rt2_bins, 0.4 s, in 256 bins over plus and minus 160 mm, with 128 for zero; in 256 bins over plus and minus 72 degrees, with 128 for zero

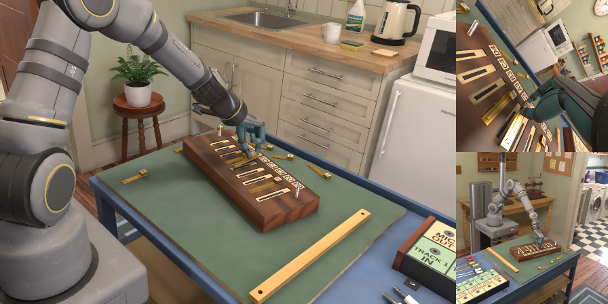R 568 33 85, 5 -19 -98, 99 -12 7, 5, tips 12 26 104, 13 50 106, 6 37 54. Base. Camera -59 -483 540, 63 60 -49, 71 -70 5

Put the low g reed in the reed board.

0 128 128 128 128 128 127 255 128 128 128 128 128 128 128 128 128 128 128 128
